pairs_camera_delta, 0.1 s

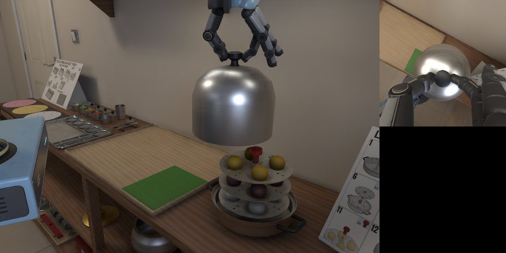R 113 -184 741, 11 82 57, 93 11 -34, 31, tips 0 -28 175, 30 102 174, 0 26 177, -30 95 177. Camera 1328, -1 -94 -34

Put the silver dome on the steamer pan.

position x=+30 y=+8 z=-34 rotation rx=-0.2 ry=+0.2 rz=-0.1 grip=-15 thumb thumb_x=+0 thumb_y=+22 thumb_z=-9 index index_x=+0 index_y=+6 index_z=-4 middle middle_x=+0 middle_y=-35 middle_z=-15 ring ring_x=+0 ring_y=+0 ring_z=+0
